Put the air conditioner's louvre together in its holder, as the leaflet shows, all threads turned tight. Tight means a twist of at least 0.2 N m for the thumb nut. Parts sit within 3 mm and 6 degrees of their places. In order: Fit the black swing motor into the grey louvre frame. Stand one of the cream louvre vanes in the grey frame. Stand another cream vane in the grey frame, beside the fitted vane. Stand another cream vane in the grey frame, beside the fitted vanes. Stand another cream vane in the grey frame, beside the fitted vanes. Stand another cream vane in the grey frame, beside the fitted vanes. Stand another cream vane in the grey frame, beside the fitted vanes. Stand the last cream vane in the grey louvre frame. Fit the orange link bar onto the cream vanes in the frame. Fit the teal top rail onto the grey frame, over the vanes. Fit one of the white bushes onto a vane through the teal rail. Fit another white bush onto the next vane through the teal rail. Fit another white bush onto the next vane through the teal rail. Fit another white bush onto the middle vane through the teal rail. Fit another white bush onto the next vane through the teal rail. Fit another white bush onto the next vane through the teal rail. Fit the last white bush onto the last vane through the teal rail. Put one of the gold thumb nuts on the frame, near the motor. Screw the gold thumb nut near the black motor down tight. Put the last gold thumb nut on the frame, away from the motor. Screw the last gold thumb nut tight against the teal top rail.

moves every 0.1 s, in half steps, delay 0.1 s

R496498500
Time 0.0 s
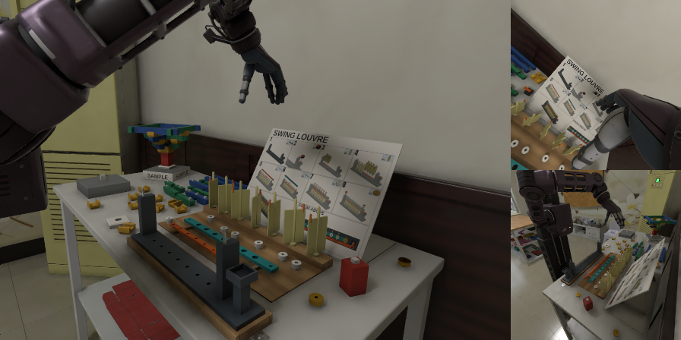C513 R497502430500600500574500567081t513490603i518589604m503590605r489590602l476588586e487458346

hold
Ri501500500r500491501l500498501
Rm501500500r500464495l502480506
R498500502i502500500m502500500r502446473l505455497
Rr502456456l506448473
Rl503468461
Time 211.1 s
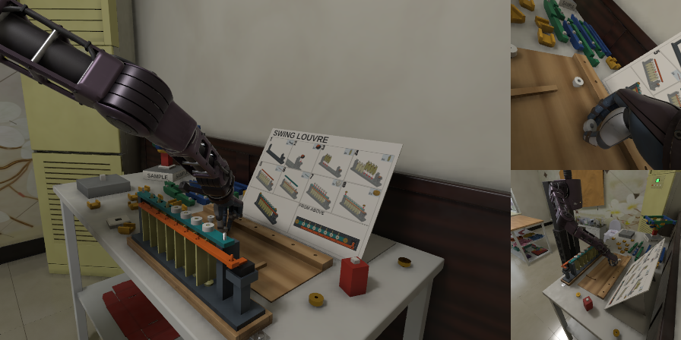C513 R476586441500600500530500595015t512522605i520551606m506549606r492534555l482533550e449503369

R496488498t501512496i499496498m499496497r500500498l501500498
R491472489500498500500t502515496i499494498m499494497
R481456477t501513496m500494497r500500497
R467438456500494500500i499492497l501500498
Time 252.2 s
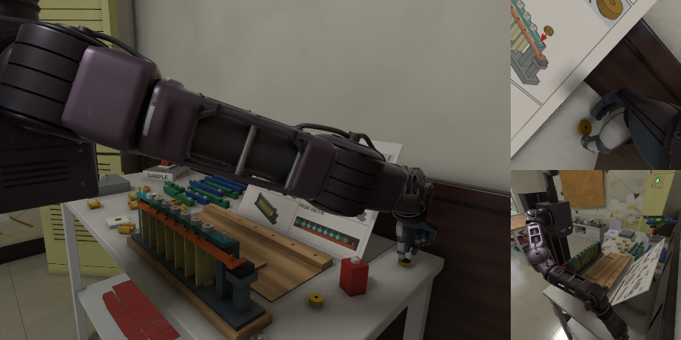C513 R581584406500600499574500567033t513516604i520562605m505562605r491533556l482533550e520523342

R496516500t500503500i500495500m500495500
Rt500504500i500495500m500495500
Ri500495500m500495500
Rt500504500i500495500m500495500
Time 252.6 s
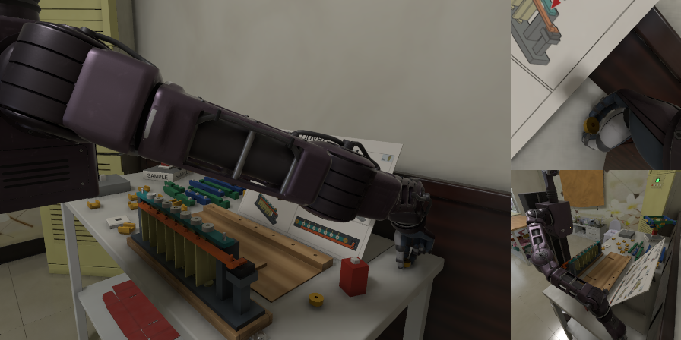C513 R581588406500600499574500567024t513520604i520556605m505556605r491533556l482533550e519526344

Rt500501500i500499500m500499500
Rt500507498i500498499m500498498r500500499l500500499
Rt501512497i499496498m500496497r500500497l500500498
R498494500t501514496i499494498m500494497
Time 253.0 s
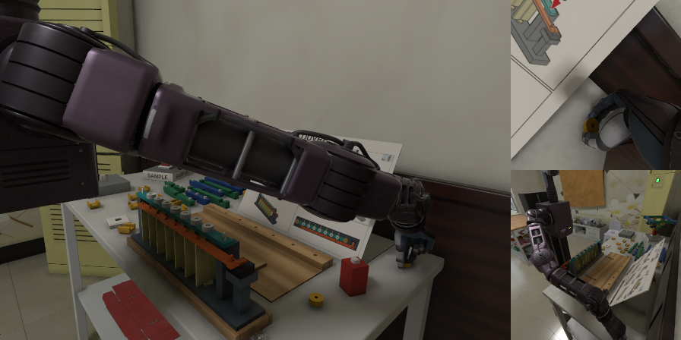C513 R581588406500600499574500567021t513521604i520554605m505554605r491533555l482533549e519526344

R496486500500498500500l501500498
R484470495500490500500m499493498r500500498l501500498
R467454488500478500500t501512497i499494498r500500498e518474439
R437438476500460500500r500500498l500500498
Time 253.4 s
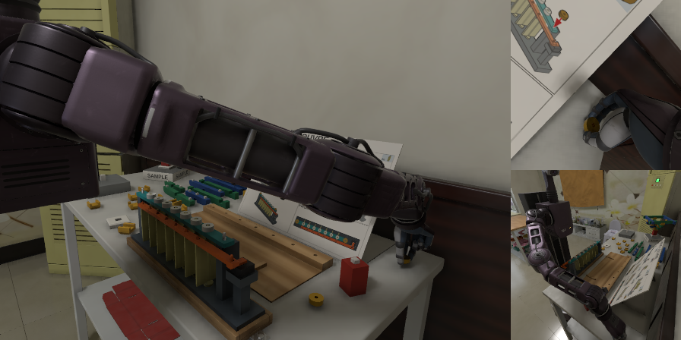C513 R579584405500600499571500570019t513522604i520554605m505554605r492533552l483533547e520525341

R412430465500444502500
R396422460500434502500r500500498l500500498
R390420459500428502500
R390420459500426502500
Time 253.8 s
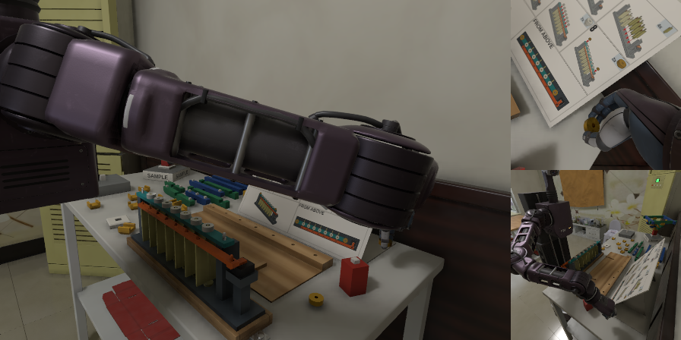C513 R563571399501600499540500592019t513522604i520553605m505554605r492533550l482533545e522518322

R390422459500426502500t500512497r500501498l500501499
R390424458500426502500
R386430457500424502500
R380440455500420504500e490474457
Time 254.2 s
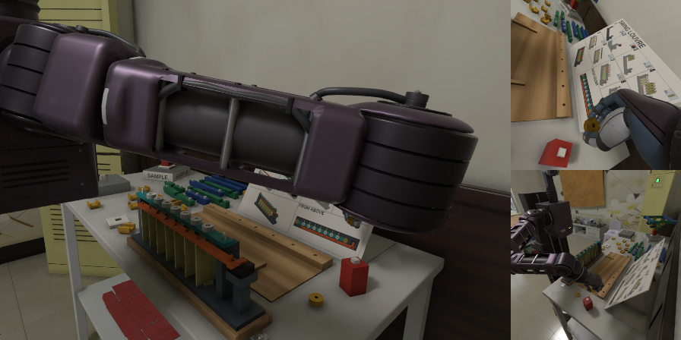C513 R542556390501600499492501600019t513522604i520553605m505554605r492534548l482534544e521512308

R374454455500416504500
R371472452500414504500
R371488450500414502500
R369496448500412502500
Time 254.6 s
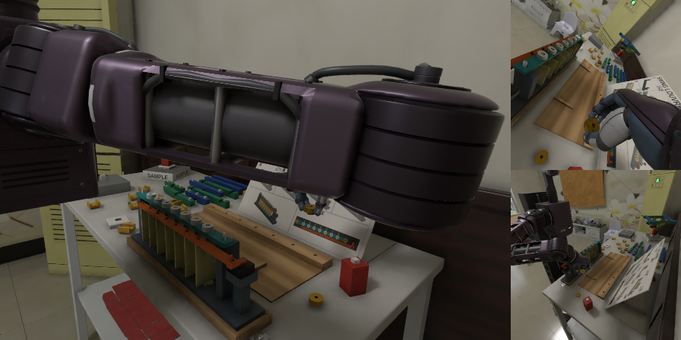C513 R518548381501600500441501581019t513522604i520553605m505554605r492534548l482534544e519508301

R369498450500412502500e502494504
R373500452498414502500e507484512
R384500457498422502500e511478521
R412502469500442504500e509482523
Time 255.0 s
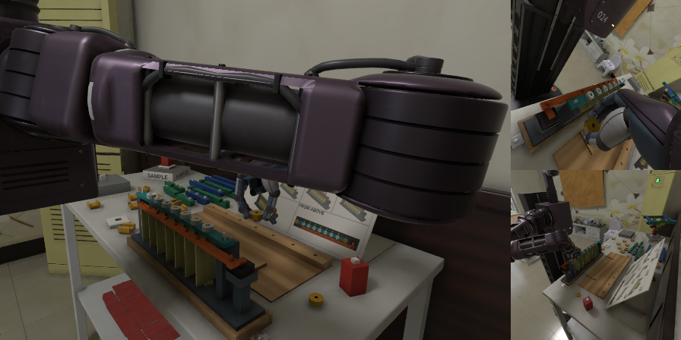C513 R493548371501600500406501535019t513522604i520553605m505554605r492534548l482534544e519507300

R443504479500462504500e507482514
R471504490500480502500e505484510
R486504497
R494504500
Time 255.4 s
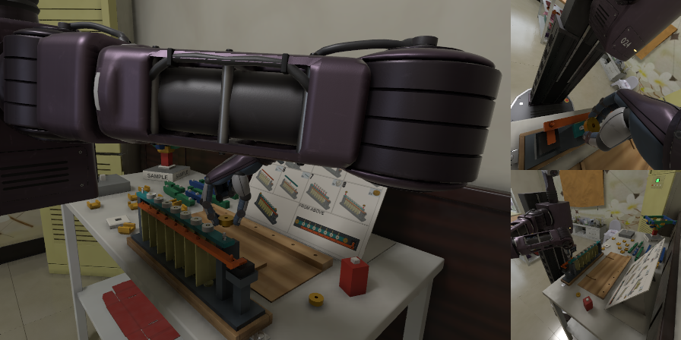C513 R483549367500600500401500512019t513522604i520553605m505554605r492534548l482534544e521504304

hold
hold
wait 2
R498500502500498500500
hold
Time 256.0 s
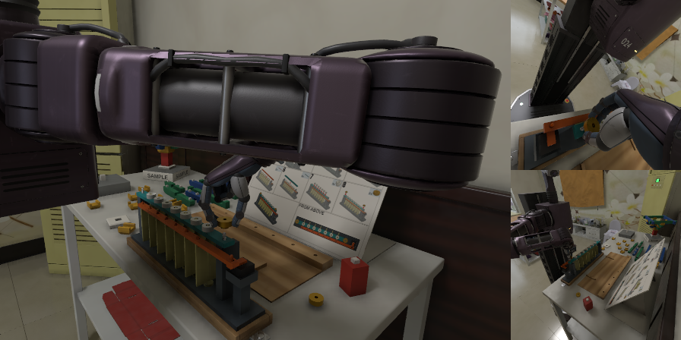C513 R483550367500600500401500512019t513522604i520553605m505554605r492534548l482534544e521504304

hold
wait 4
R500500502
hold
hold
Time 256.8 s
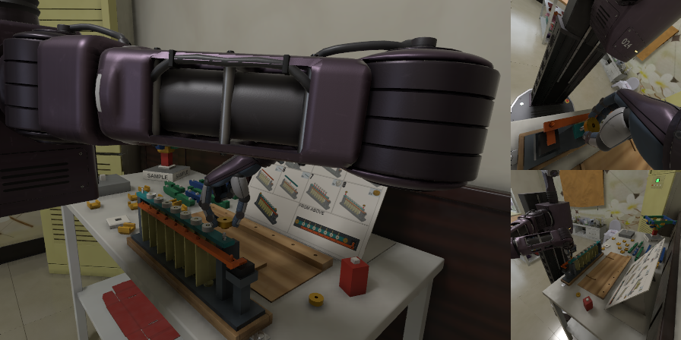C513 R483550367500600500401500511019t513522604i520553605m505554605r492534548l482534544e521504304

hold
R498500498
R496500496
R496502494
R498504496
R498508500
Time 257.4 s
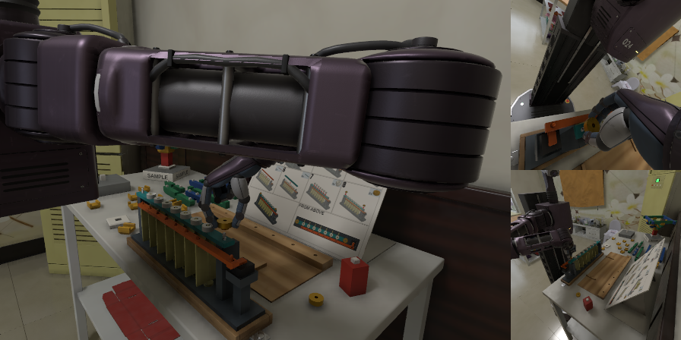C513 R483550367500600500401500511019t513522604i520553605m505554605r492534548l482534544e521504303

R498510502t499512497m501493497r500501499l500501499
R498512502
R498512500
R498512500
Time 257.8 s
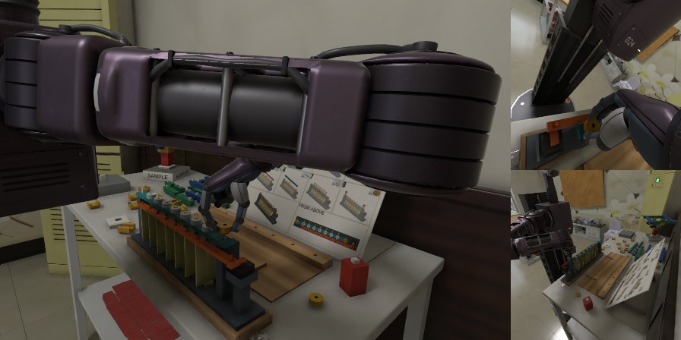C513 R483552366500600500401500511019t512522604i520553605m506554605r492535547l482535543e521505303

R500510500
R500508502t501513497i499495499r499501500
hold
R498498502
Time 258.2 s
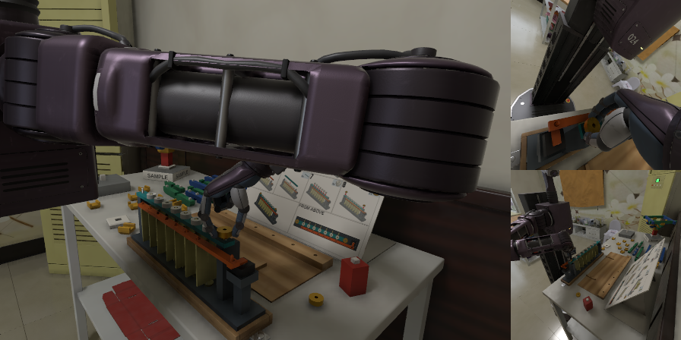C513 R483554366500600500401500511019t511522604i520553605m506554605r491535547l482535543e521505303

hold
hold
Rt502513497
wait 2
R500502502500524500500t503514496i499494498m499492497
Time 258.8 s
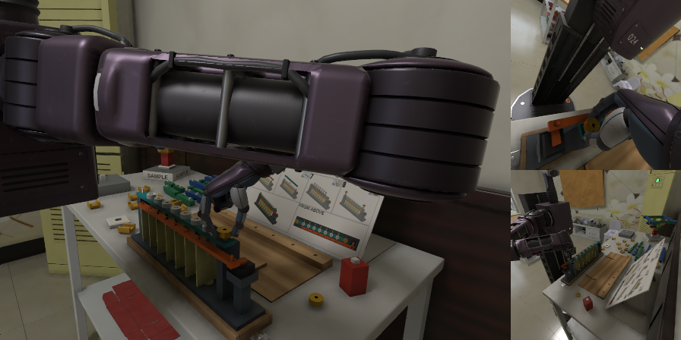C513 R483554366500600500401500511019t512522604i520553605m506554605r491536547l482535543e521505303

R502502502500542500500t503516496i499493498
R502500502500538500500
Rm499491497
hold
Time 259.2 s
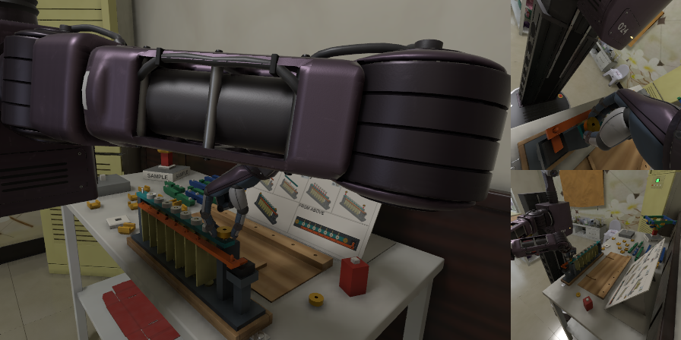C513 R483554366500600500405500531019t513522604i520554605m506554605r491536547l482535543e519505298

hold
R500502502500498498500t501507498i499496499m500495498
R502504502500488498500t499500500i500499500m501500500
R502504502500448498500t500498500i500502500m500502500e517498547
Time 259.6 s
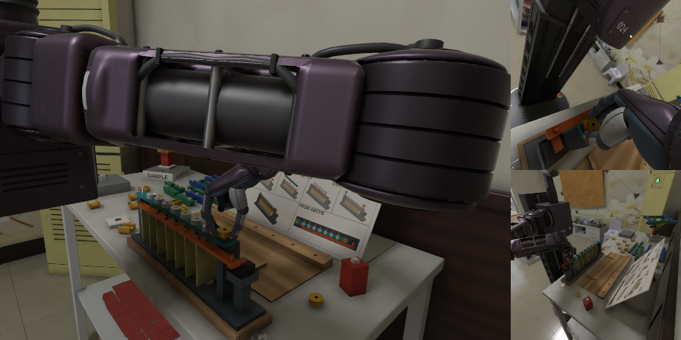C513 R483554367500600500405500530020t513522604i520554605m505555605r491536547l482535543e519505298

R500504502498404500500t500496500i500504500m500504500e533474592
R500502504498376500500t500496500i500504500m500504500
R500498504498370500500
R498498502500368500500t500499500e501374648
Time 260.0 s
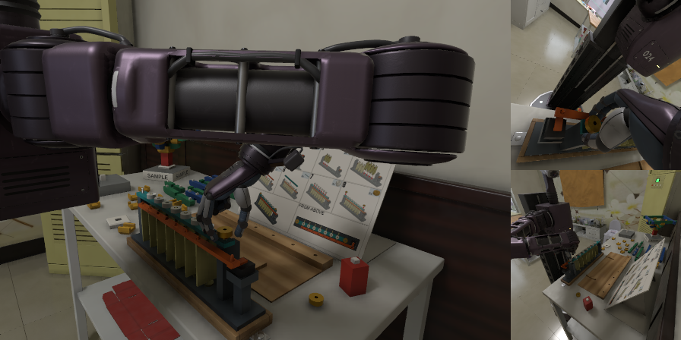C513 R484555367500600500405500468028t513518604i521559606m506559606r491536547l482535543e524502313

R498498500500370500500i500501500m500501500e481362645
R498498500500370500500r500499503l500499501e458378642
R498500500498370500500e438388635
R498498498498370500500l501498504e423400622
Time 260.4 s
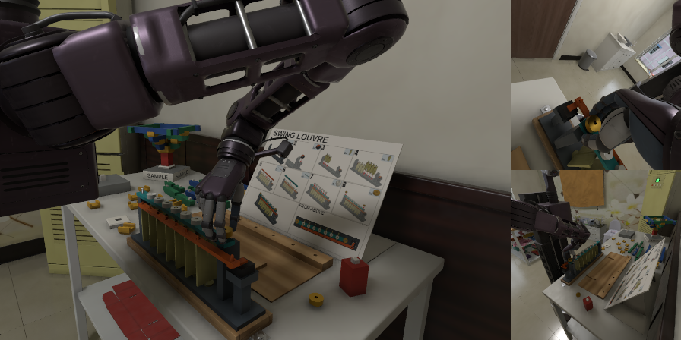C513 R484554367500600500466501406030t513518604i521560606m506560606r491535549l481535543e521478341

R498498498498378500500r501498503e420418597
R498498500500418500500r501498503
R498498500500466500500
Rr500500502l500500501
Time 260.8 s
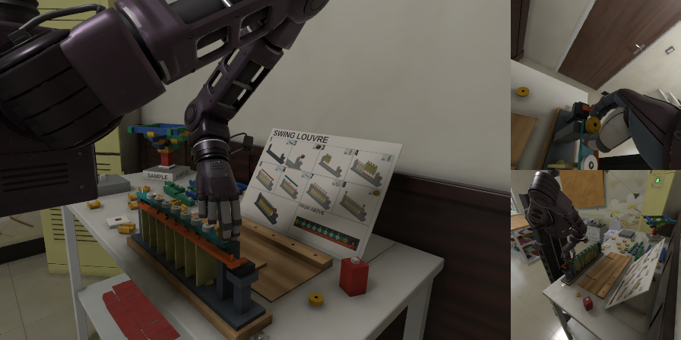C513 R484554367501600500533500406030t513518604i521560606m506560606r492533552l482533547e507462360

Ri499501500l500500501
Rl500500501
Rt499504501i500494500m500494500r500501502l500500503
R494498500500504500500i500494500
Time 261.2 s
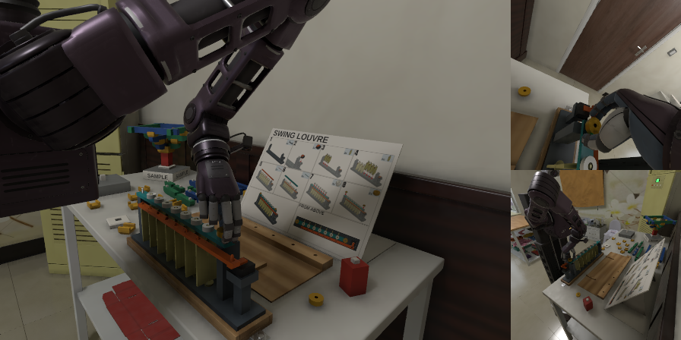C513 R484554367500600500534500406030t513518604i520561606m506560606r492533554l482533548e507462360

R494498500500508502500t500505500i500494500m500494500
R496498500500514502500t500506499i500493499m500499499
R498500502500540500500t500504499i500497499m499497499e509502484
R498500502500580498500t501510497i499495498m499493497r500500499l500500499
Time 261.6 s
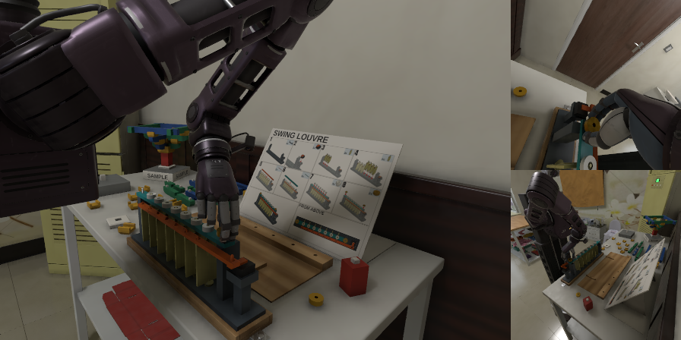C513 R483554366499600500526500404021t512522605i521554606m506556606r492534556l482533550e508463359

R498500502500610500500t502516496i498493498m499491497r500500497l501500498e533512442
R498500500500624500500t502517495i498491497m500490496e545526416
R498498502500626500500l501500498e554552391
R496498502500626500500t502513496m500492497r500500498l500500498e558576365
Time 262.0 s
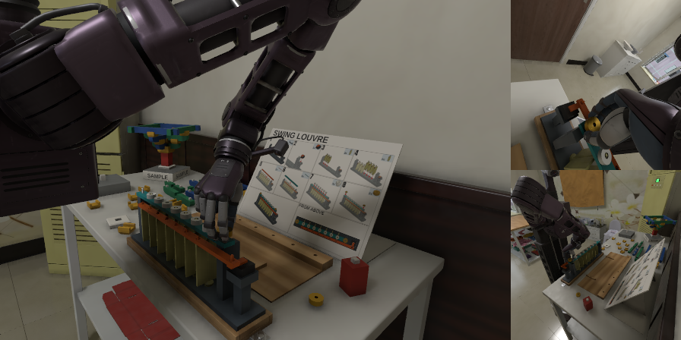C513 R483554367500600500454500411019t512523604i521554605m505555605r492534553l483533549e513465349

R498500500500624500500t502512497i498493498m500493497r500500498l500500498e547594348
R498500500500624500500t502511497r500500498l500500498e525598345
R498498500498626500500r500500498l500500498e503590346
R498498500498626500500t502512497r499500498e482570357
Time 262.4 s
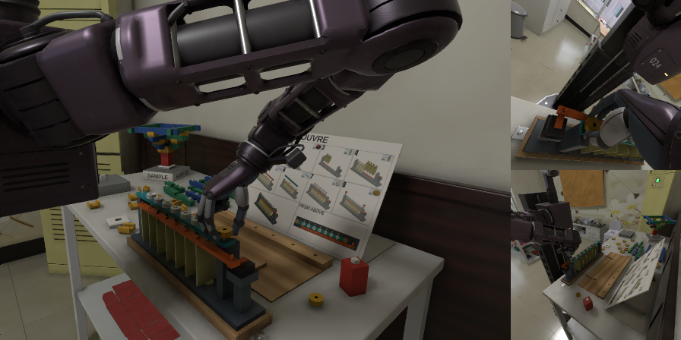C513 R483554367500600500403500476019t512523604i520554605m505555605r492534551l482533546e523482322

R498498500498600500500t503514496i499492498m500492497r499500498l500500498e476550390
R498498500500554500500t503515496i499491498m500491497r500501498l500501498
R498498502500518500500t503514496i499492498m500492497
Rt503512497i498493498r500501499
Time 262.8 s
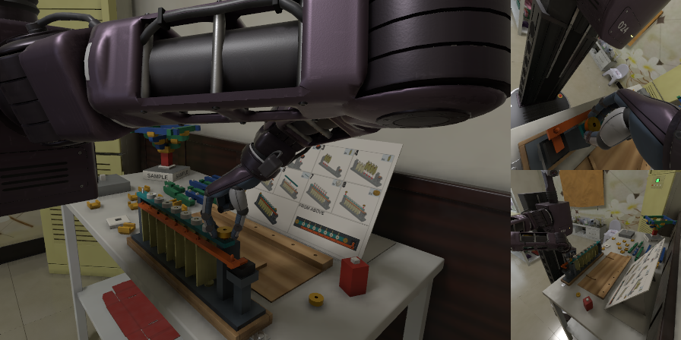C513 R483554366500600500405500531019t512523604i521554606m505555605r492534548l482534544e520493301

Rt503511497m500493498r500501499l500501499
Rt501509498i499495499m500495499
R498498500500496498500t500503499i500498499m500498499
R500498500500486498500t500499500i501501500m500501500r500499501l500499501
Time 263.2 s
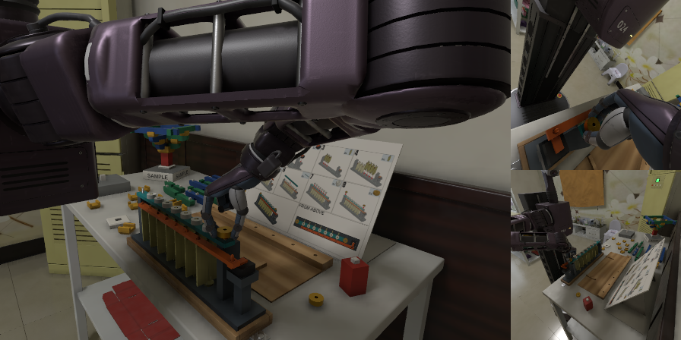C513 R483554366500600500405500532020t513522605i521554606m505555606r492535547l482535543e519493300

R500498500500446498500t500497500i500503500m500503500
R498500500500404500500t500495500i500505500m500505500e525486588
R498500504500378500500i499506500m500504499r500500503l501499502
R498500504500370500500t500498500i499504500r500500503l501499504e512454635
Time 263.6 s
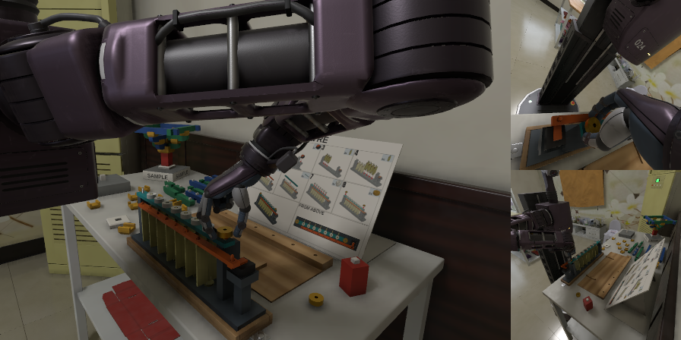C513 R483554366500600500401500488027t513519605i521558606m505559606r492534548l482534544e522491309

R498498504500370500500r499501504e491418646
R498498502500370500500r500500504e471398647
R498498500498370498500r500500504l500500501e452404639
R498498498500370498500l500500501e439416625
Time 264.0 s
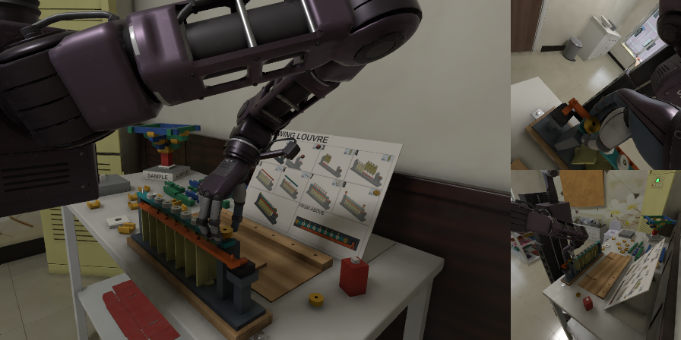C513 R483554367500600501446500416031t513518605i520561606m505561605r492534553l482533548e522478336

R498500500500370500500l500500502e434430606
R498500500498378500500m500499500e437444586
R498498500498420500500
R496498500500466500500
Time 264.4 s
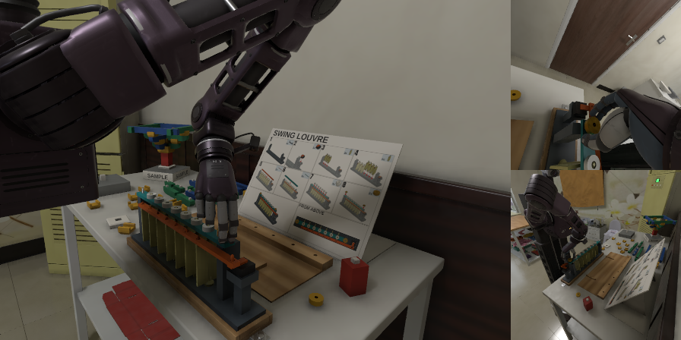C513 R484554366500600500528500404031t513518605i520561606m505561605r492534555l482533549e509464358

hold
R498500500500500500500
hold
R498500502500502500500t500505500i500494500m500496500
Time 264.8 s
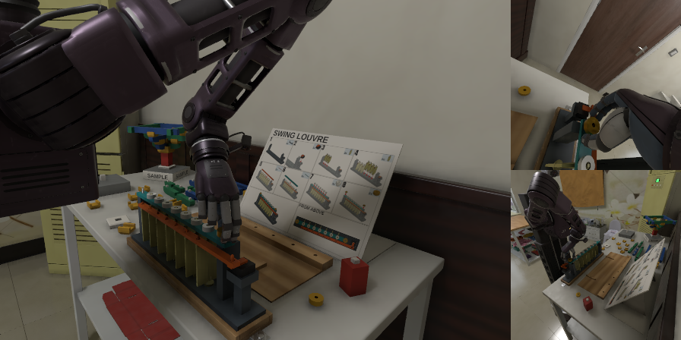C513 R483554366500600500535500406030t513518605i520561606m505560605r492534555l482533550e507463360

R498500502500504500500
R500500502500510500500t500505500i500493500m500495500
R498498502498516500500t500505500i500493499m500495500
R498500502500540500500t500499500i500498499m500498500e511502485
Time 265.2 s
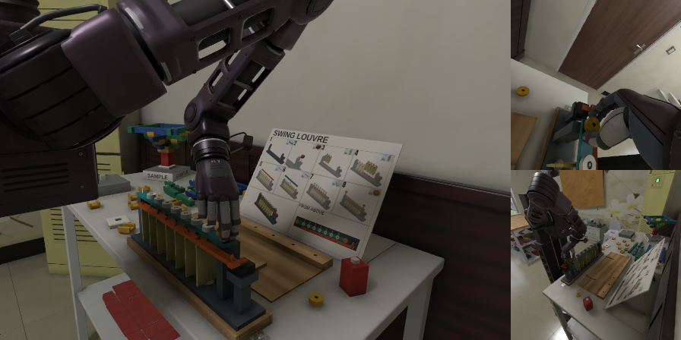C513 R483554367500600500530500405022t512521605i520556606m505556605r492534555l482533550e508463360

R498500502500580500500t501506499i499496499m500498499
R498500502500612500500t502513496i499493498m500496498r500500497l500500498e531512442
R498500500500624500500t503518495i498491498m500493497
R498500502500626500500l501500498e552548391
